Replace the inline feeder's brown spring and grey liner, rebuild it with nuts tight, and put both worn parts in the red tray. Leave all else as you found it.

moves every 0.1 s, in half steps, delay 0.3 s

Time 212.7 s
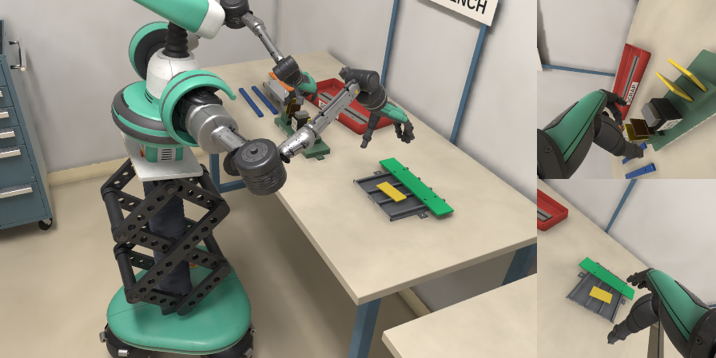C536 R581669534500600500591500541096t515488623i521606624m504606625r487607622l472604602e500648468 L531691633477583551409500459067t515506624i518398625m505452596r490460566l478461560e476627668

Li500497499m500500495
hold
Lm500499499
hold
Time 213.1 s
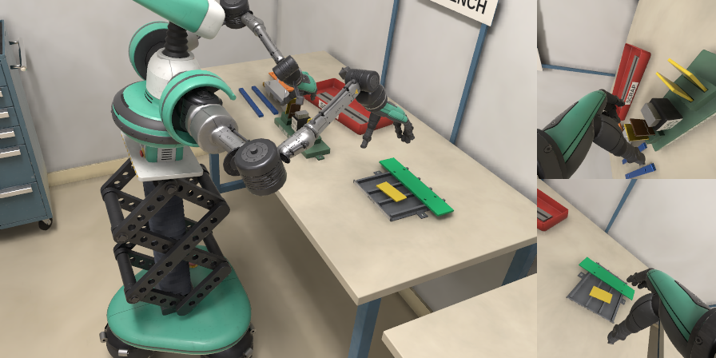C536 R581669534500600500591500541096t515488623i521606624m504606625r487607622l472604602e500648468 L531691633477583551409500459070t515512623i515398625m506457577r490460566l478461560e476627668

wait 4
L498502501t500493502i500502501
L499504503502500499500t500487502i500507501
L498506505t500484501i500512501
L498506505t500488500i500513500
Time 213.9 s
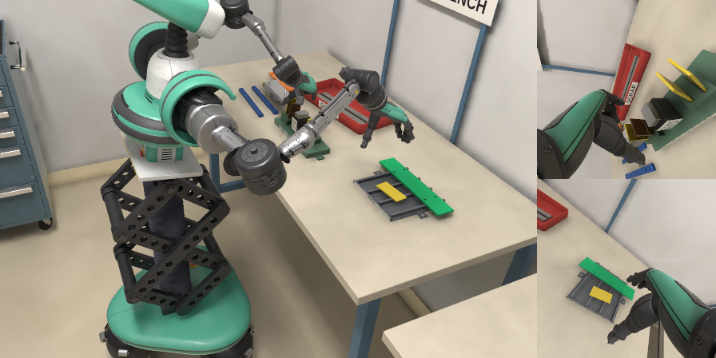C536 R581669534500600500591500541096t515488623i521606624m504606625r487607622l472604602e500648468 L531691633477583551409500459071t515512623i515396624m506456575r490460566l478461560e476627668

L498506505t500491500i500511500
L498506505t500494500i500511500
L498506505t500494500i500505500
L498508505i500505500
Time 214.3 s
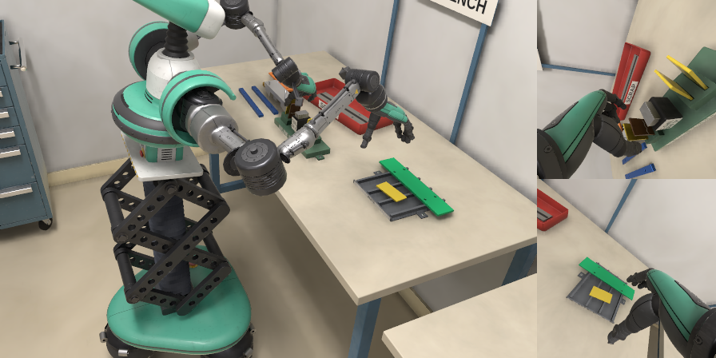C536 R581669534500600500591500541096t515488623i521606624m504606625r487607622l472604602e500648468 L531693634477583551409500459047t515495624i515410625m506456575r490460566l478461560e476627669

L496514508t500497500
L494518513t500497500i500504500
L493516511t501483498i501517498m500500497r500500498l500499498
L496510508t501500500i500501500m500500499r500500501l501500500
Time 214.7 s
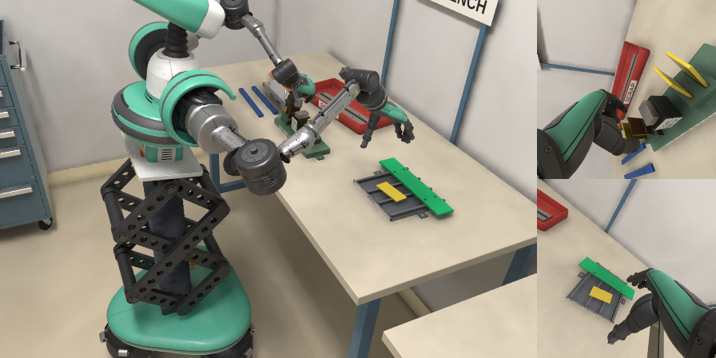C536 R581669534500600500591500541096t515488623i521606624m504606625r487607622l472604602e500648468 L530694635477583551409500459037t515489625i515418625m506456575r490460566l478461560e476628669

Lt500503500i500495500r500500501
Li499491500m500500502
L500500500i500496500m500500501
hold
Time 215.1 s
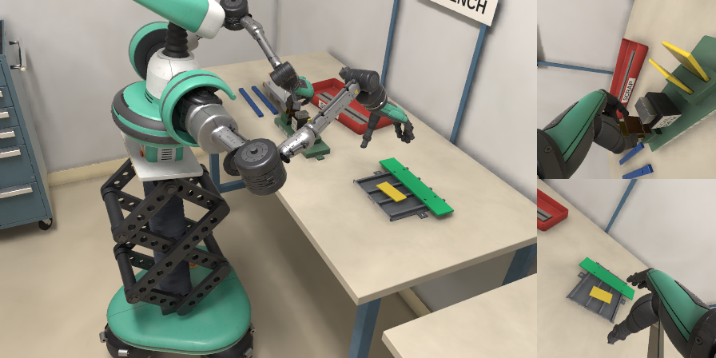C536 R581669534500600500591500541096t515488623i521606624m504606625r487607622l472604602e500648468 L530697637477583551409500459027t516483624i515426625m506456573r490460565l479461559e475629671

Lt500496500i500503500
Lt500494500i500505500
Li500505500
Lt500496500i500505500
Lt500496500i500505500
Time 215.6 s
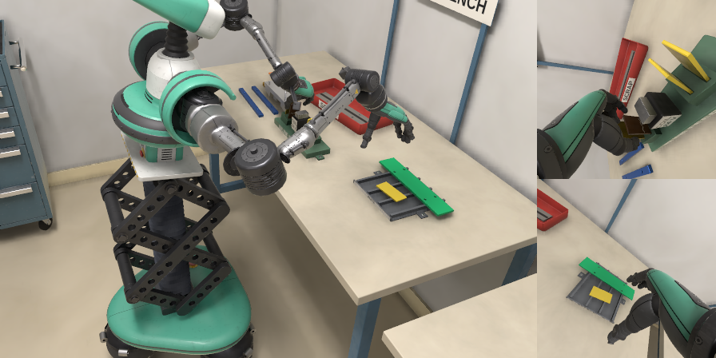C536 R581669534500600500591500541096t515488623i521606624m504606625r487607622l472604602e500648468 L530697637477583551409500459033t515486624i515420625m506456574r490460566l479461560e475629671

Li500505500
Lt500496500i500505500
Lt500498500i500502500
Lt500494499i500505499m500500499r500500499l500500499
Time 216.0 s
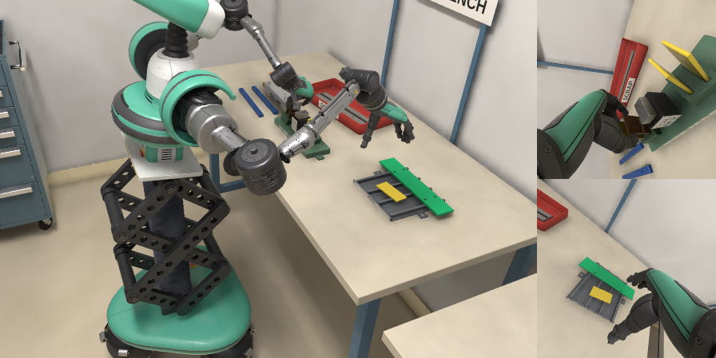C536 R581669534500600500591500541096t515488623i521606624m504606625r487607622l472604602e500648468 L530697637477583551409500459024t515480624i515426625m506456574r490460566l479461560e475629671

Lt501490498i501510498m500500497r500500497l500500497
Lt501489498i501511498
Lt500488498i501512498m500500497r500500497l501500497
Lm500500497r500500497l501499497
Lm500500497
Lm500500497r500500497l500500498
L500498500t501488497m500500497r500500497l500500498
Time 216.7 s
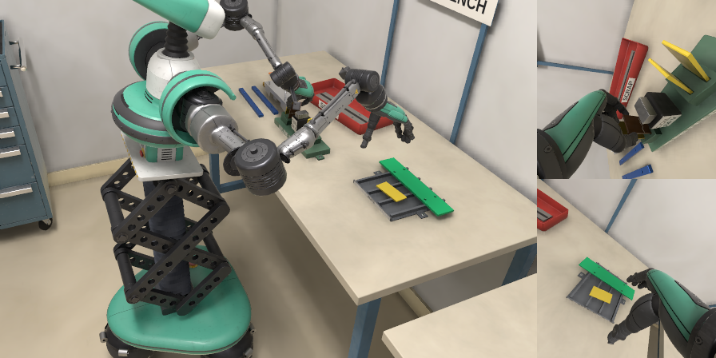C536 R581669534500600500591500541096t515488623i521606624m504606625r487607622l472604602e500648468 L530697637477583551409500459021t515479624i515428625m506456571r490460563l479461557e475629671

L501486497
L502474493m500500497r500499497l500499498
L503464490
L503460490
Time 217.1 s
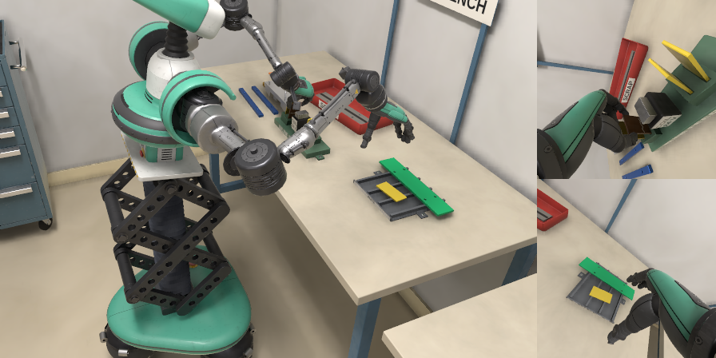C536 R581669534500600500591500541096t515488623i521606624m504606625r487607622l472604602e500648468 L530697637477583551409500459021t515478624i515428626m506456567r490460559l479460553e475629671

L503456490t501488498m500499498r499499499l500499499e495468487
L505450490e490454484
L515434494494500496500e482452492
L524418502486500492500i502512497r500498499l500499500
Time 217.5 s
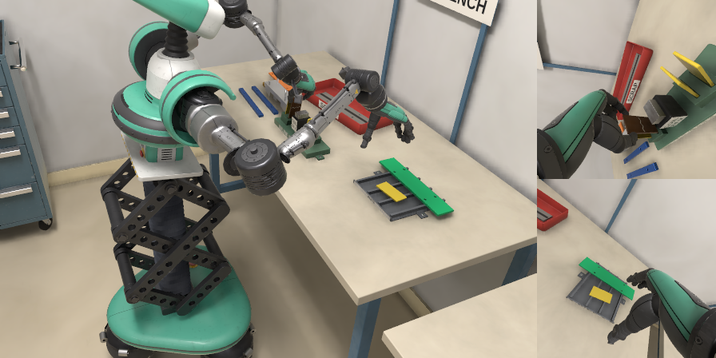C536 R581669534500600500591500541096t515488623i521606624m504606625r487607622l472604602e500648468 L530690635477583551409500459021t515478624i515428626m506456564r490459557l479460552e475627670

L534422522478498487500
L541440542473498484500
L546464556468496482500
L546480560467496480500
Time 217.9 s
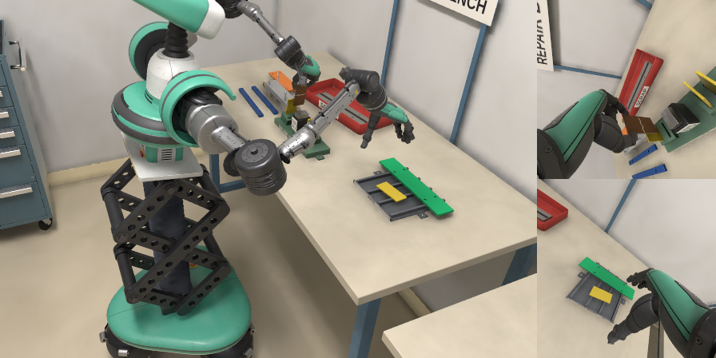C536 R581669534500600500591500541096t515488623i521606624m504606625r487607622l472604602e500648468 L534676635481587546409501459022t515478624i515429625m506455563r490457556l478458551e471618669

L544492561467496480500
L542502561467496480500
L541510564465496481500
L539514566465498481500
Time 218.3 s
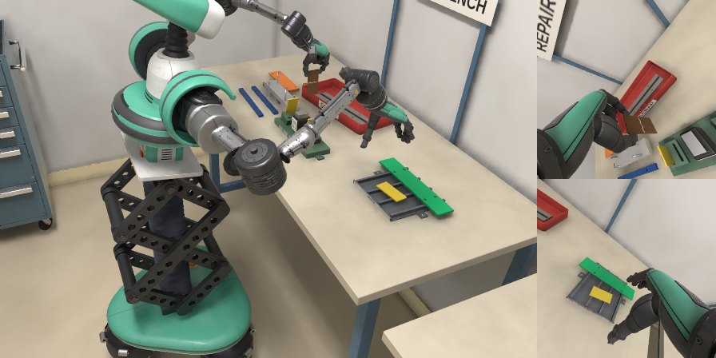C536 R581669534500600500591500541096t515488623i521606624m504606625r487607622l472604602e500648468 L544669645492596525410504456022t515479624i516429625m506455563r490457556l478458551e464620679

L539518566467498480500
L540524568468496482500
L539528566466496483500
L539532566466496483500
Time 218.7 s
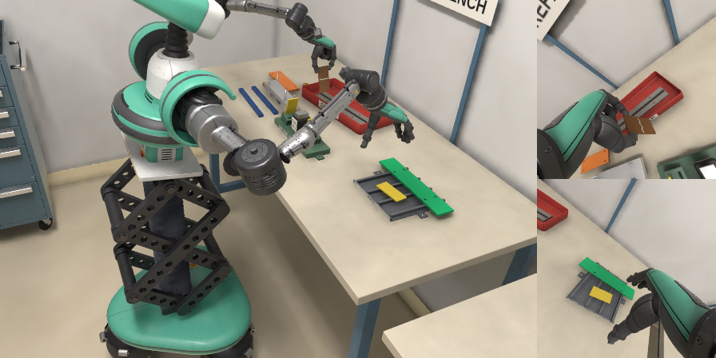C536 R581669534500600500591500541096t515488623i521606624m504606625r487607622l472604602e500648468 L553672657504600501412504453022t515479624i516429625m506455563r490457556l478458551e457629689

L540538568465496481500
L540544568465496481500e488544513
L538550569466496483500e490544508
L537556565467496485500e501546502
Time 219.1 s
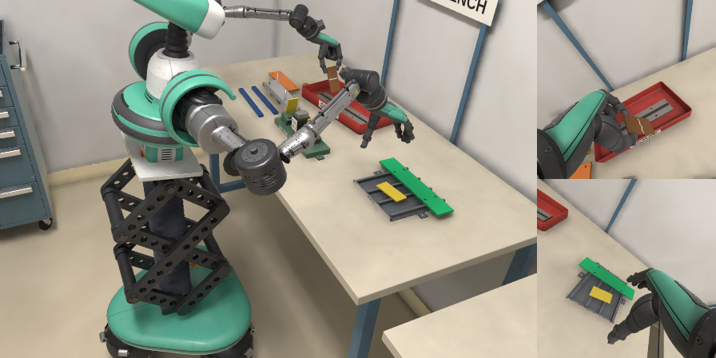C536 R581669534500600500591500541096t515488623i521606624m504606625r487607622l472604602e500648468 L562678671517596478414503450022t515479624i515429625m506455563r490457556l478458551e452638695

L529560551472498487500
L521558533481498490500
L512542515
L503528503
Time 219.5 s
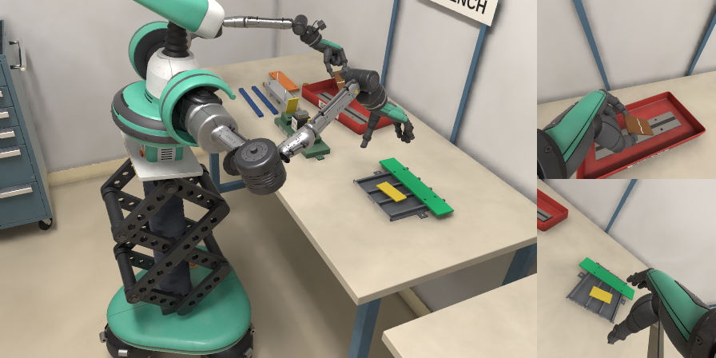C536 R581669534500600500591500541096t515488623i521606624m504606625r487607622l472604602e500647468 L570688684528586457415501447022t515479624i515429625m506455563r490457556l478458551e450647697

L499512498500500500500
hold
hold
hold
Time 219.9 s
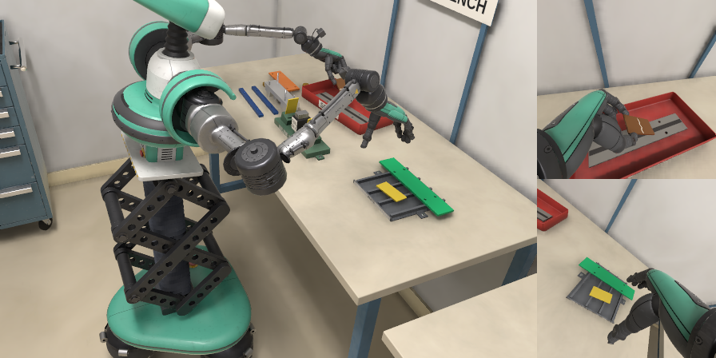C536 R581669534500600500591500541096t515488623i521606624m504606625r487607622l472604602e500648468 L572696687531582452416501446022t515479624i515429625m506455563r490457556l478458551e451654696

hold
L500510500
L501524502t503488498
L499536503497498499500
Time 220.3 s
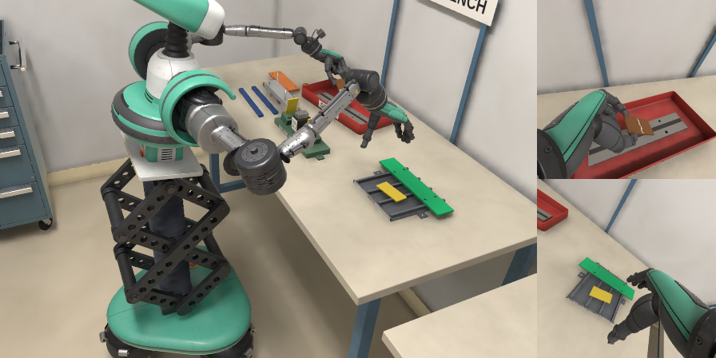C536 R581669534500600500591500541096t515488623i521606624m504606625r487607622l472604602e500648468 L572697687531582452416500446022t515479624i515429625m506455563r490457556l478458551e451654696

L501536502
L500538500500500500500
L500536500t500488498i501511498
L499538498
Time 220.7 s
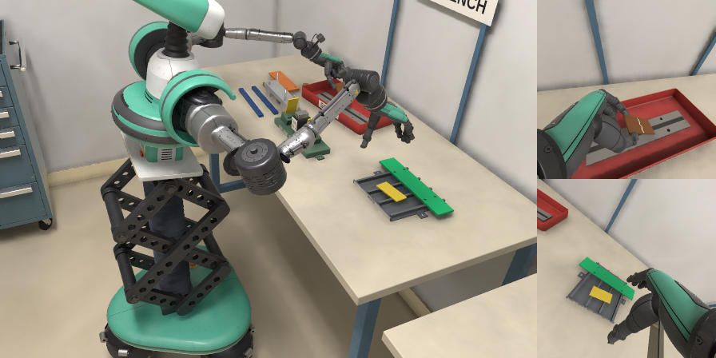C536 R581669534500600500591500541096t515488623i521606624m504606625r487607622l472604602e500648468 L572702687531582451416500446022t517479624i516429625m506455563r490457556l478458551e451656696

L500534500e503508497
L500534500e503506497
L499530503
L498524501
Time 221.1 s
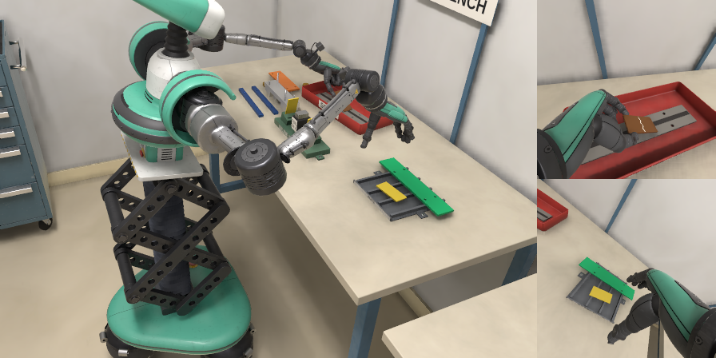C536 R581669534500600500591500541096t515488623i521606624m504606625r487607622l472604602e500648468 L572710687531582452416500446022t516479624i515428625m506455563r490457556l478458551e452659695

L500514500
hold
hold
hold
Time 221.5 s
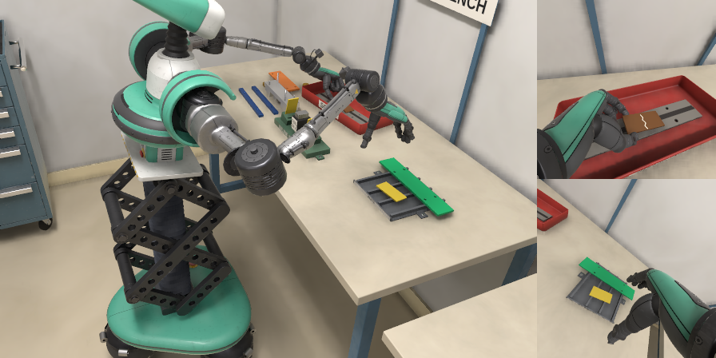C536 R581669534500600500591500541096t515488623i521606624m504606625r487607622l472604602e500648468 L572715687531582452416500446022t516479624i515428625m506455563r490457556l478458551e452661694

Rm500499500
Ri498500500m500485500r500492501l500499501
Ri496500500m500453485r500462496l502480507 Lt499488498
Ri495500500m501445465r502437471l505448498
Rm502458453r502447450l507438471
Ri498500500m502483464r502474452l505459452
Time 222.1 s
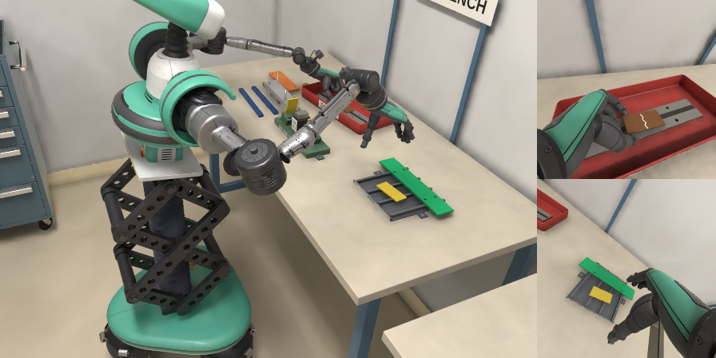C536 R581669534500600500591500541096t515488623i521606624m504602625r487605622l472604602e500648468 L572716687531582452416500446022t516479624i515428625m506455563r490457556l478458551e453661694

Rm501495483r501496473l502486462
Rm501499495l500500483
hold
R504502499503500501500t500505501i500495501m500500499r500500498l501501498 Lt500494499i500506499
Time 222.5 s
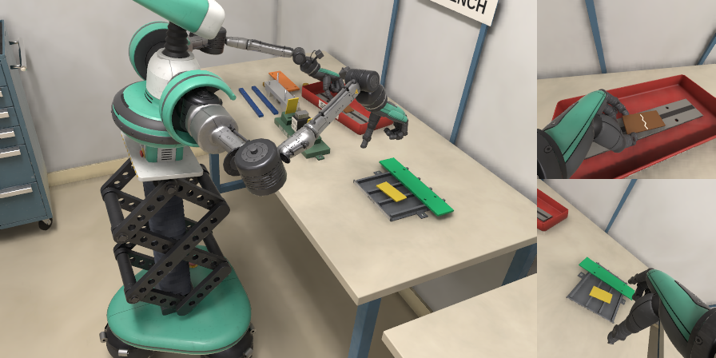C536 R581669534500600500591500541072t515488623i516604624m506545580r489540576l479538578e500648468 L572716687531582452416500446022t515478624i515428625m506455563r490457556l478458551e453661694

R510508498508498505500t500511501i500489501r500500499 Lt501500500i500501500
R521520499517494511500t500512501i500488501 L500498500t500501500i500499500
R532532499524492514500t500513500i500487500l500500499 L500496500t500501500i500498500
R539540496532492516500t500512500i500487500 L500488500t500502500i501498500
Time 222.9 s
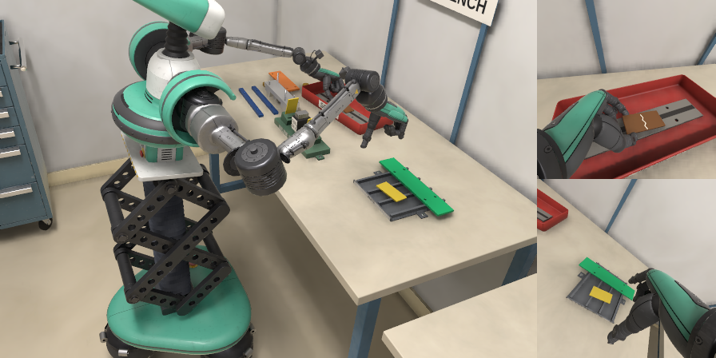C536 R581669534500600501591500541070t515489623i515604624m506544575r490540567l479539561e500648468 L572716687531582452416500446022t515479624i515428625m506455563r490457556l478458551e453661694

R543546495534492517500t500512500i500489500 L500476500t500503500i500497500
R543552495536492517500t500514500i500487500m500500499r500500499l500500499 L500464500t500507500i500494500m500501504r500502504l501502502
R542560497536492517500t500501500i500498500m500499500r500499500l501500500 L498458501m500502507r500501503l500501503
R544570497536492517500t500504500i500495500m500499500r500500499l501500500 L498456501t500504500m500502507r500502507l501502506
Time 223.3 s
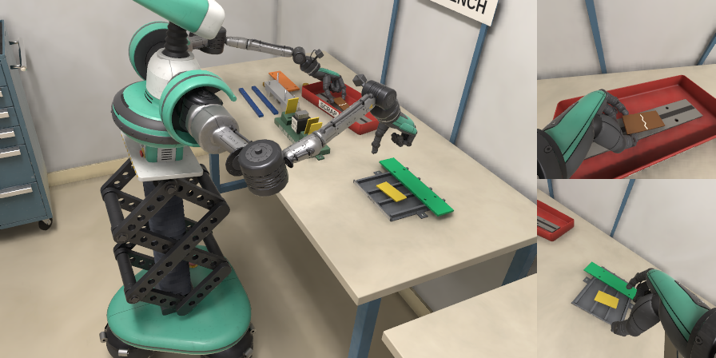C536 R587675534490598516589502545045t515505624i516587625m506544574r490540566l479539560e502649469 L572715687531582452416500446025t515481625i515426625m506455563r490457556l478458551e453661694

R544580497536492517500t500498500i500503500m500500501r500500501 L500456500t500501500m500500506r500500504l500501504
R537592497533494514500 L494448502501500502500m500499505r500500504
R531600497527496509500t500499500 L479434506505502502500r500500502l500500502
R521590499517498506500 L456424514512504504500r500500502e465456521
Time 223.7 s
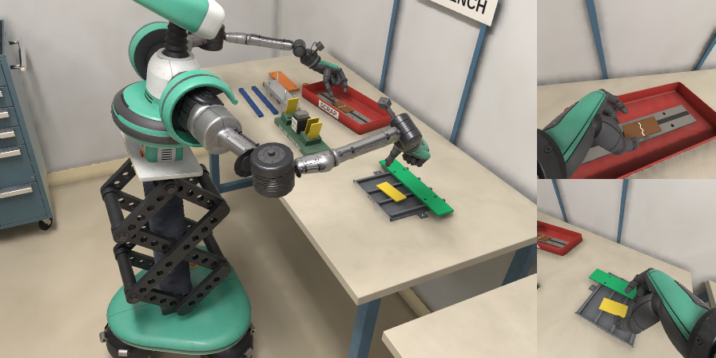C536 R595687534476589539586501551032t515513624i516578625m506543574r490540566l479539559e508654473 L572707687531582452416500446033t515487625i515420625m506457569r490458560l478460554e452658695

R508566499 L432424523518504508500
R500540500 L414432527521506511500r500501501l501500501
R497522499 L402444530524506514500r500501501
R500510500 L399454533527508516500
